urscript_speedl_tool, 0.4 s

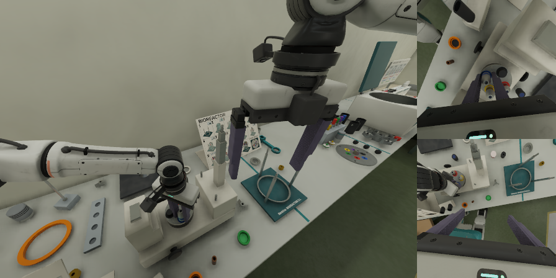R 118 212 200, 0 100 0, 99 0 16, 128. L -93 495 242, 0 100 0, -93 0 37, 31. Base. Head -9 35. Camera 1372, 0 58 82, 100 0 0

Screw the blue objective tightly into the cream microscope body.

speedl(in_tool([0.000, 0.000, 0.000, 0.00, 0.00, 0.00]), a=5) # right
rq_move(0) # right
speedl(in_tool([-0.001, 0.001, -0.001, 0.00, 0.00, -2.01]), a=5) # left
rq_move(194) # left
set_base([0.000, 0.000, 0.000])
set_head([0.00, 0.00])
